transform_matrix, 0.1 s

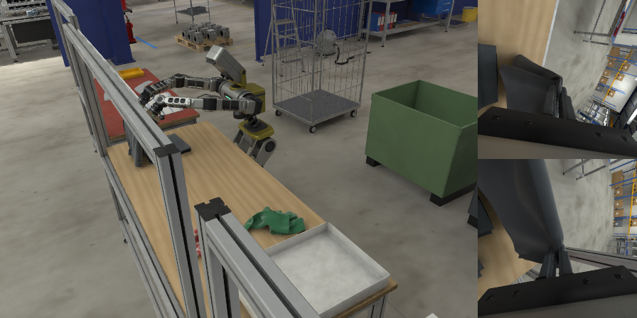R 723 -193 1042, 78 5 -62, 62 4 79, 7. L 711 16 1043, 78 5 -62, 62 3 79, 7. Base. Camera 1125 2051 1977, -39 -76 -51, -87 49 -6
right matrix: -0.059 0.618 0.784 0.723 0.998 0.035 0.047 -0.193 0.002 0.785 -0.619 1.042; gripper: 0.007
left matrix: -0.058 0.617 0.785 0.711 0.998 0.034 0.047 0.016 0.002 0.786 -0.618 1.043; gripper: 0.007
base: 0.000 0.000 0.000

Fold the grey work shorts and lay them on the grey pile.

right matrix: -0.058 0.616 0.785 0.723 0.998 0.036 0.046 -0.194 0.001 0.787 -0.617 1.043; gripper: 0.005
left matrix: -0.059 0.615 0.787 0.710 0.998 0.035 0.048 0.017 0.002 0.788 -0.616 1.043; gripper: 0.005
